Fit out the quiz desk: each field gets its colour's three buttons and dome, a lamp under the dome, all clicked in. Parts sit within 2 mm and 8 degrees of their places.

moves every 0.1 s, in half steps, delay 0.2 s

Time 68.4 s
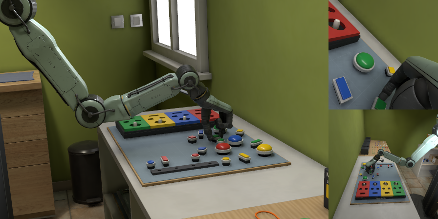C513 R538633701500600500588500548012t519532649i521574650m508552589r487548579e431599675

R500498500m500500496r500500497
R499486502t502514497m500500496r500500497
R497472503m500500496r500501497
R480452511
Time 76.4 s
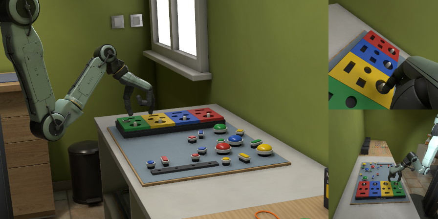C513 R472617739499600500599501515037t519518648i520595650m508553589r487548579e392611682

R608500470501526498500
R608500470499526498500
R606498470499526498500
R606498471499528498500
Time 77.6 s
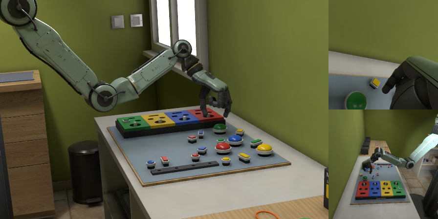C513 R543617719498600500592501460037t519518648i520595650m508553589r487548579e438591695

R574524481499504498500
R545528488
R519524497
R504518501501500496500
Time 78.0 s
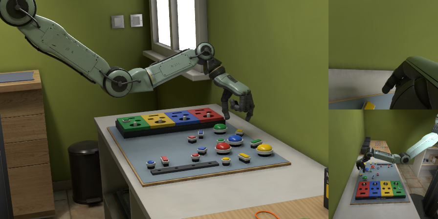C513 R561621714498600500589501455037t519518648i520595650m508553589r487548579e452579696

hold
hold
R500500500
Rt500502500i500499500
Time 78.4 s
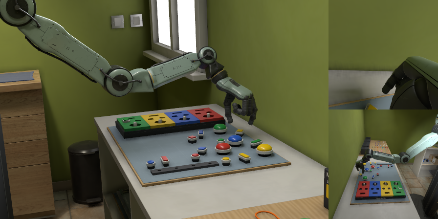C513 R562623714500600500589500455037t519518648i520595650m508553589r487548579e453578695

R499508502t500506500i500496500
R499516502i500495500
R498524501t500504500i500495500
R498530499t500503500i500496500
R498528499t500503500i500496500
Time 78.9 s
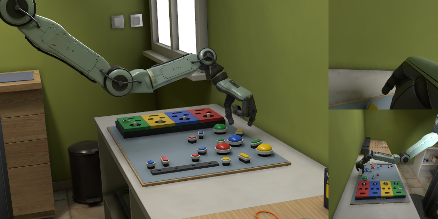C513 R562625714500600500589500455031t519522648i520592650m508553589r487548579e452578695

R500524500t500503500i500496500
R500518500t500503500i500496500
R500512500t500504500i500496500
R500506500t500504500i500496500
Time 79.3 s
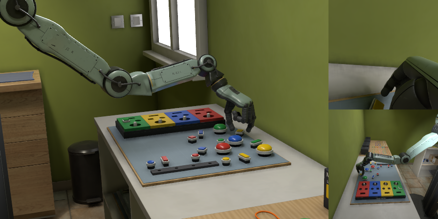C513 R562631714500600500589500455025t519526649i520587650m508552589r487548579e452579695

Rt500504500i500496500
Rt500504500i500496500
Rt500504500i500496500
Rt500504500i500495500
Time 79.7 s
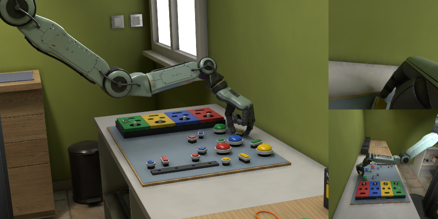C513 R562633714500600500589500455018t520530649i520582650m508552589r487548579e451579695

Rt500504500i501495500
Rt500501500i500498500
Rt500504499i500496499
Rt501508498i501491498m500500496r500500497
R499488502t501512496i502488496r500500496
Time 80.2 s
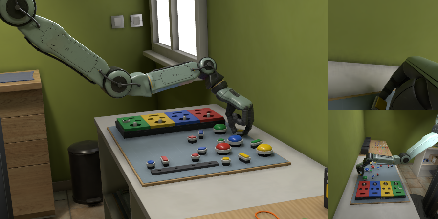C513 R562633714500600500589500455012t520534649i521578650m508552589r487548579e451579695

R498474501m500500496
R483454508500498500500t501513497i502488497m500500496r500500497
R466442517500494500500m500500496r500500497
R444446528500488500500m500500496r500500497
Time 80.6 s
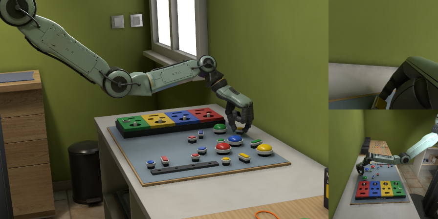C513 R561630714500600500589500455010t520535648i521576650m508553585r487548576e451579695

R425460537499484502500i502487496m500500496r500501497
R413476542499478502500m500500496r500501497
R410488545499474502500
R407496544499472502500m500501497r500501497
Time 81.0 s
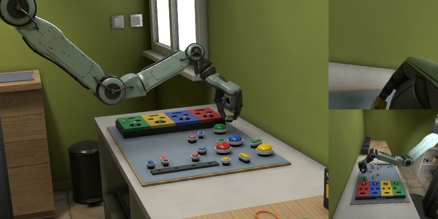C513 R550619720501600500592500462010t520536648i521576650m508553580r487549572e444586696

R406498546499470502500
R405502548499468502500
R406502546499468502500r500502499
R406502546499470502500
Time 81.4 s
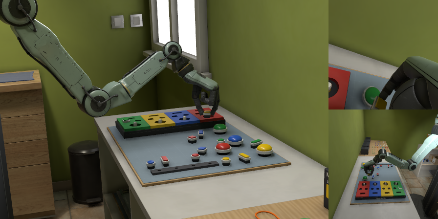C513 R530617730501600500598499482011t520535648i521576650m508554576r487550568e430596695

R405502548501470502500
R406502546501470502500
R406502546499472502500
R408500547499476502500
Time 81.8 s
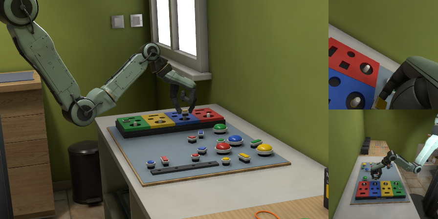C513 R510617740501600500600499505011t520535648i521576650m508554576r487552567e416603694

R410500546499480502500
R418506541499486502500
R430510534501492502500
R454512522
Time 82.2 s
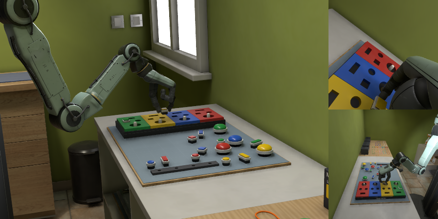C513 R490617750501600500597499523011t520535648i521576650m508554576r487552567e406607692

R474516511
R490512506
R498506501
hold
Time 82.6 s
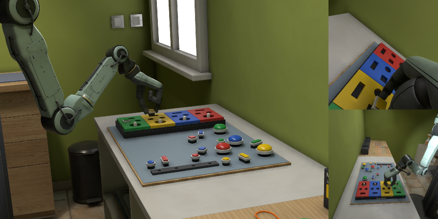C513 R479620755501600500597499526011t520535648i521576650m508554576r487552567e400609691

R500500500
hold
R500502500500502500500
R499506498500506500500
R499510498500506500500t502513497i501488497
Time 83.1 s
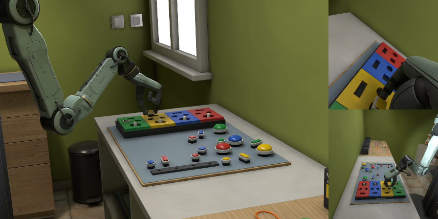C513 R478620756500600500597500526011t520535648i521576650m508554576r487552567e400609690

R499512498
R500510500
R500508500
R500506500
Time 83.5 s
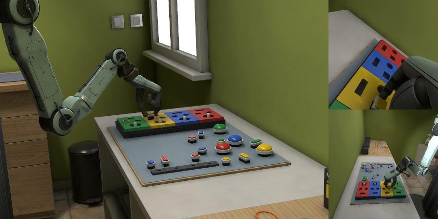C513 R478623755500600500597500523011t520536648i521577650m508554576r487552567e399609690

R500506500
hold
hold
hold
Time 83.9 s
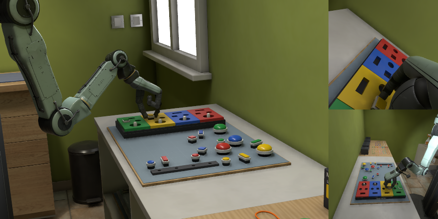C513 R478624755500600500597500523011t520536649i521576650m508554576r487552567e398609689

Rt501507498i501492498
R500502500t500501500i500499500
Rt500499500i500501500
hold
Ri500501500
Rt500499500i500501500
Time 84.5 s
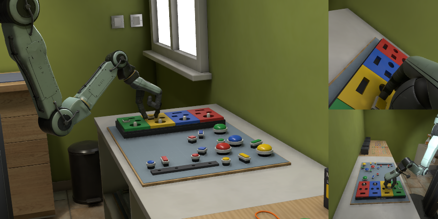C513 R478624755500600500597500523013t520534649i520578651m508554576r487552567e398609689

Rt500496500i499504500
Rt500494500i499505500m500500502r500498505
Rt500496500m500498509r500499506
Rm500499510r500499506
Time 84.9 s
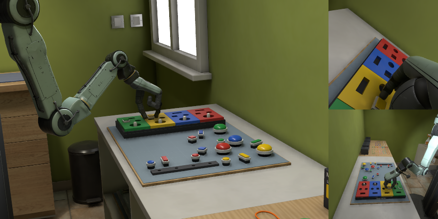C513 R478624755500600500597500523016t520532649i520580650m508554576r487552567e398609689

R500498500m500500508r500499506
R500488500m500500505r500498505
R498480499m500500503r500498504
R487480496m499500502
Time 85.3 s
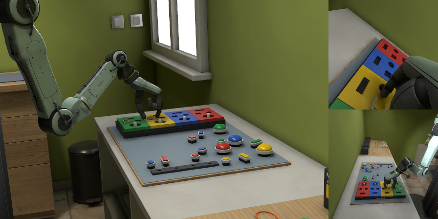C513 R478624755500600500597500523021t520529649i520584651m508552586r487550575e398609689

R473486492
R467492491m500500501r500500501
R470498489
R481506493
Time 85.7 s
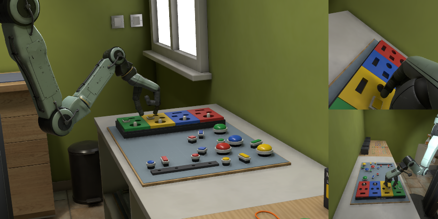C513 R475620754500600500597500523021t520528649i520584651m508552589r487548579e398609689

R494514498
R502522501
R502528499498500501500
R501538498i500501500
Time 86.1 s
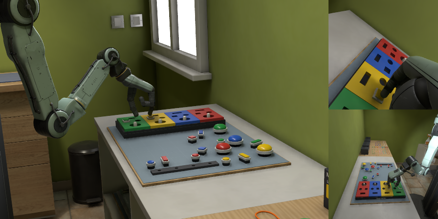C513 R471621753501600500597499523021t520528649i520584650m508552589r487548580e395610687

R501544498i500502500
R498544499
R496540499i499505502
R494526500i499506502
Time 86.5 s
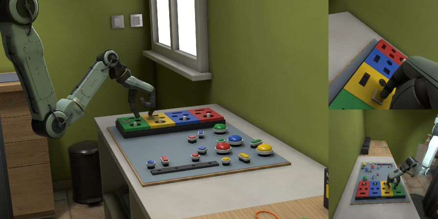C513 R472622753504600502597496523019t519528649i520580649m508552589r487548580e394610686

R492510500i499507503
R496498501
R498488499
R500488500
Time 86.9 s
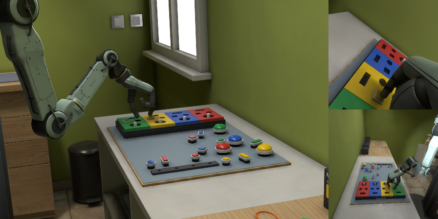C513 R471622753503600501597497523020t519528649i520583650m508552589r487548580e394611686

Ri500498499
Ri500497499
hold
R501498498t500499500i500501500
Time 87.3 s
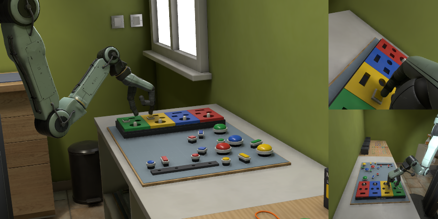C513 R471620753500600500597500523022t520528649i520586651m508552589r487548580e395610688

R504490493t500495500i500504500
R511484482t500492500i500508500
R526486459500498500500t500491500i499509500
R539492434500494500500
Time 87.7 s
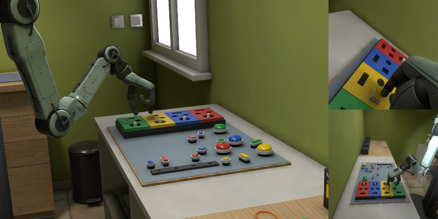C513 R471619752500600499597500523025t519525649i520587650m508552589r487548580e396610688

R547496420500486500500i500503500
R553498413500480500500
R553500413500474500500
R551500415500472500500
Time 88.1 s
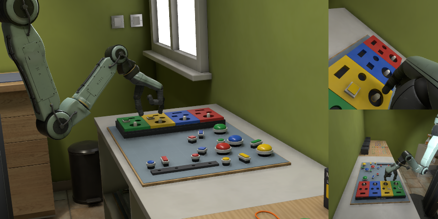C513 R480617737500600500595500530036t519518649i519594650m508552589r487548580e397610684

R551500415500470500500
R553500415500468500500
R553500413500468500500
R553500413501466498500
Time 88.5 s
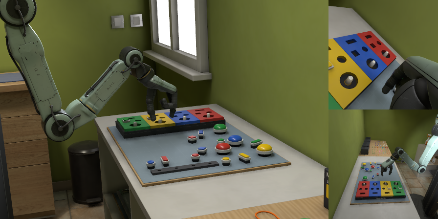C513 R492617718499600500586500551037t519518649i520595650m508552589r487548580e402610678

R554500411499466498500
R554500411498466499500
R554500411499468502500
R554500411500470500500
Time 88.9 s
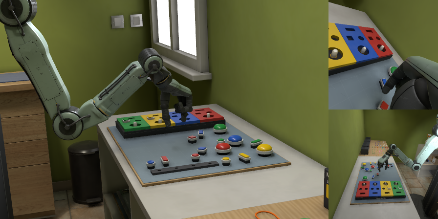C513 R504617699500600500570500572037t519518649i520595650m508552589r487548580e413607672

R554502411498474499500
R553504415498478499500
R546512426500486500500
R536524439500494500500
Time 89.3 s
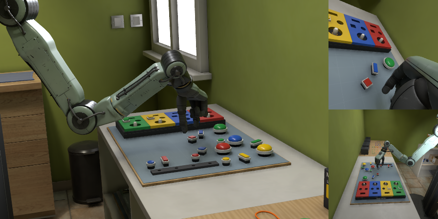C513 R516617679500600500552500585037t519518649i520595650m508552589r487548580e428601663

R523528463
R510524486
R501514496
hold
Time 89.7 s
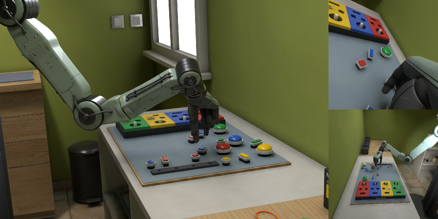C513 R523622668499600501548500588037t519518649i520595650m508552589r487548580e435596657

R500500500
hold
Rt500502500i500499500
R500506500t500506500i500495500
R502516501498498499500
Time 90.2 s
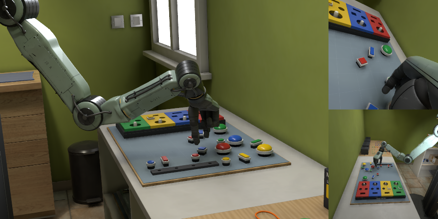C513 R523623668500600500548500588037t519518649i520595650m508552589r487548580e434596657

R502524501t500505500i500494500
R500528500500498500500t500504500i500494500
R500528500t500504500i500494500
R500526500t500504500i500494500
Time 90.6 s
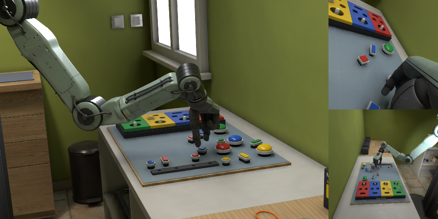C513 R523626668500600499548501588028t519524649i520589650m508552589r487548580e434596657

R500520500t500504500i501493500
R500514500t500504500i501493500
R500506500t500505500i501493500
Rt500505500i500493500
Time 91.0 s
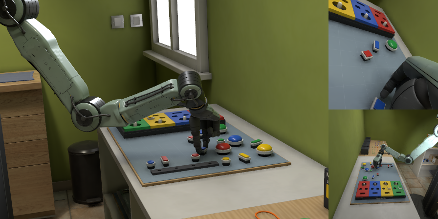C513 R523632668500600500547500588020t519528649i520582650m508552589r487548580e433597657

Rt500505500i501493500
Rt500502499i500496499
Rt500507498i501492497m500500498r500501498
Rt501513497i502488496m500500496r500500496
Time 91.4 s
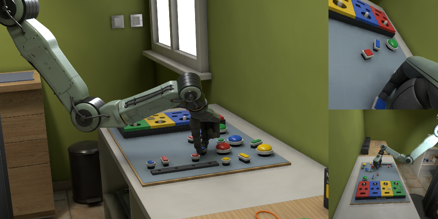C513 R523633668500600500547500588013t519532649i521575651m508552589r487548580e433597658

Rt501514497i502488496
Rt502515496i502487496m500500496r500500496
Rm500500496r500500497
R500490500m500500496r500500497
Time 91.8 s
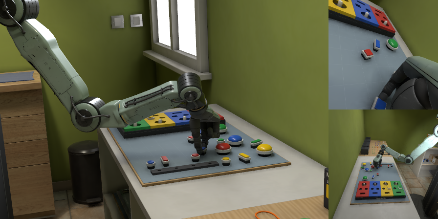C513 R523633668500600500547500588011t519533649i521574650m508552586r487548576e433597658

R499476502t501514497m500500496r500501497
R497454518500502500500
R491440539500504500500m500500496r500501497
R484444564500512500500
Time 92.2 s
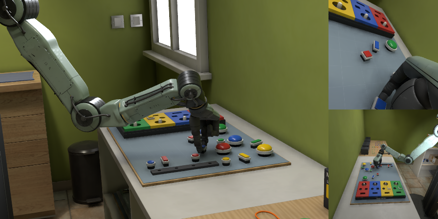C513 R523630668500600500547500588011t519533648i521574650m508552581r487549572e433597657

R480458586500518500500t502514497m500501497r500501497
R479476598500524500500
R478488602500528500500
R477496604500530500500r500501499
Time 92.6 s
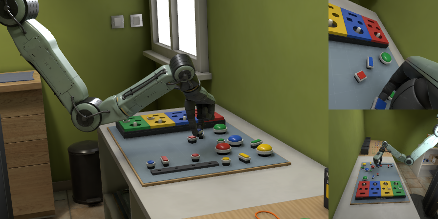C513 R520619681500600499555500584011t519533649i521573650m508553577r487550569e431599663

R477498604500532500500
R478500602500534500500
R478500602502534499500
R477500604502534499500
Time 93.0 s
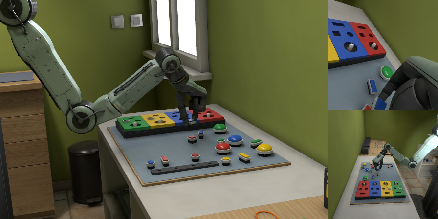C513 R515617704500600499572501569012t519533649i521574650m508554576r487551567e423603674

R477500604500534500500
R477500604500532500500
R477500604501528498500
R478500602501524498500
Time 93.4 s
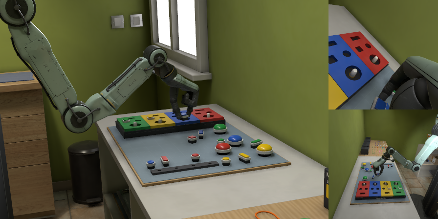C513 R510617727500600499588501548012t519533649i521573650m508554576r487551567e417605683

R478500600502522501500
R479502590502516501500
R483508576
R487512553
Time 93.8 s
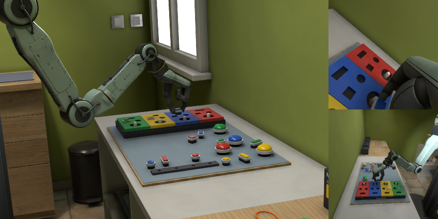C513 R505617749500600499596500529012t519533649i521573650m508554576r487551567e416603694

R492514527500500500500
R497510510
hold
hold
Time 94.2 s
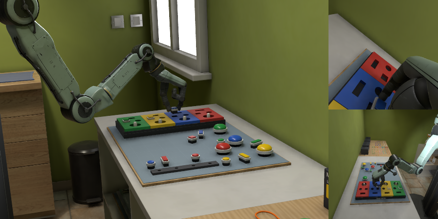C513 R502620761500600499597500526012t519533649i521573650m508554576r487551567e416601700

hold
R502504499500504500500
R504508499500508500500
R502510501
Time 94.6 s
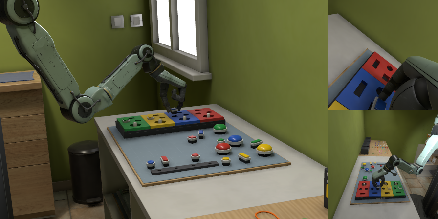C513 R502620762500600499597500526012t519533649i521573650m508554576r487551567e416601700

R500510500
R500510500
R500508500
R500508500
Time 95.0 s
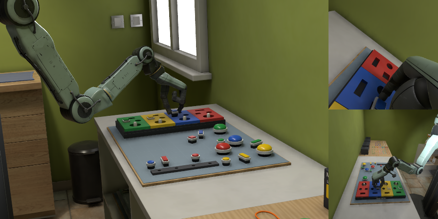C513 R503623762500600499597500523012t519533649i521573650m508554576r487551567e415601700

R500506500
hold
hold
Rt502511497i501491497
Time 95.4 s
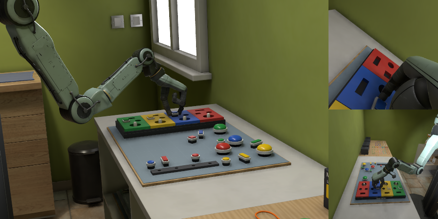C513 R503624762500600499597500523012t519533649i521573650m508554576r487551567e415602700

R500502500t501504499i501497499
Rt500499500i500501500
hold
Rt500499500
Rt500499500i500501500
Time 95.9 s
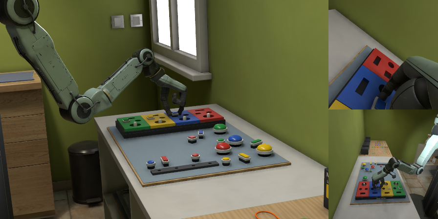C513 R503624762500600499597500523013t519532649i521575650m508554576r487551567e415602700

Rt500497500i499503500
Rt500494500i498509500m500500502r500499504
Rt500496500i499508500m500500505r500498506
Rt500499500i499504500m500497507r500499506
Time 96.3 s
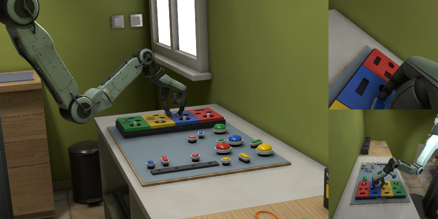C513 R503624762500600499597500523018t519529649i520578650m508554576r487551567e415602700

R501498498t501502500m500497506r500499507
R501488498m500498505r500499506
R496480499t500502500r500499505
R485480496t500501500m500500503
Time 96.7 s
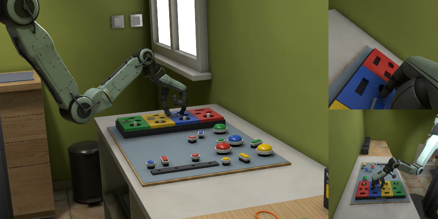C513 R503624762500600499597500523021t519527649i520584650m508550584r487549576e415602700

R471486492
R464492488502500501500m499501502
R468498489
R479508494500500500500m500501501
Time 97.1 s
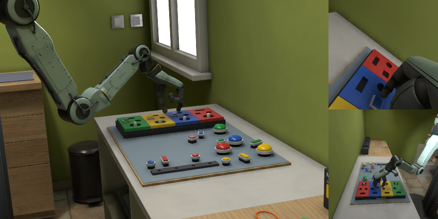C513 R499620760500600500597500523020t519529649i520584650m508550587r487548580e414602699

R494514498m500501501
R502522501
R502528499m500501501
R501538498i500502500m500501501
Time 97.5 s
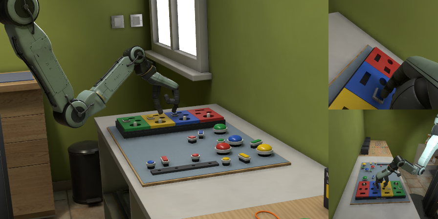C513 R495621759501600501597499523020t519528649i520583650m508551588r487548580e410604697

R501544498m500501501
R499544498i499504501
R496540499
R494526498i499506502
